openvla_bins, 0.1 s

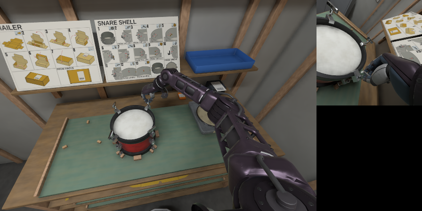R -53 -26 697, -3 61 79, -98 -16 9, 4, tips 13 31 105, 21 46 106, 6 48 105, -8 34 51, -18 34 47. Base. Head -22 46. Camera 708, 0 -69 -72

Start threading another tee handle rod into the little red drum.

128 127 127 128 128 128 0 128 128 128 128 128 128 128 128 128 128 128 126 128 128 127 128 128 128 128 128
